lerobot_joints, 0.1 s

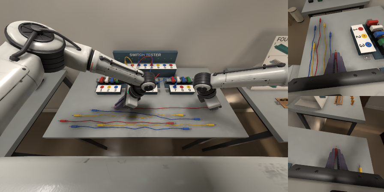R joints 98 45 -128 109 68 -94 -22, 411 -398 17, 0 -65 -76, -100 -1 0, 10. L joints 95 2 -123 89 93 -97 -6, 411 151 17, 0 64 -77, 100 0 0, 9. Torso joints 332. Base. Head 0 54. Camera 143 0 491, 58 0 -81, 0 -100 0
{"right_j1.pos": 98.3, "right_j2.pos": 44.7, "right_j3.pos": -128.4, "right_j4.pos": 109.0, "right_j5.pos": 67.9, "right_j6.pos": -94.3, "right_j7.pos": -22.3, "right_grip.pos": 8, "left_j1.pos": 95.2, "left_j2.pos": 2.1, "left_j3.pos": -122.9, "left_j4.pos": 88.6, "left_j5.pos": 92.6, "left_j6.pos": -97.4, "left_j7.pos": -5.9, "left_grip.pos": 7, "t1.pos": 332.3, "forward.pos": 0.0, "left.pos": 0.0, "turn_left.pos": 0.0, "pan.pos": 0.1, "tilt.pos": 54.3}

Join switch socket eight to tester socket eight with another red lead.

{"right_j1.pos": 100.5, "right_j2.pos": 45.8, "right_j3.pos": -127.0, "right_j4.pos": 110.6, "right_j5.pos": 69.5, "right_j6.pos": -95.4, "right_j7.pos": -22.5, "right_grip.pos": 0, "left_j1.pos": 97.2, "left_j2.pos": 2.6, "left_j3.pos": -121.0, "left_j4.pos": 89.5, "left_j5.pos": 94.0, "left_j6.pos": -98.2, "left_j7.pos": -5.3, "left_grip.pos": 0, "t1.pos": 334.3, "forward.pos": -0.1, "left.pos": -0.1, "turn_left.pos": 0.0, "pan.pos": -0.1, "tilt.pos": 54.2}
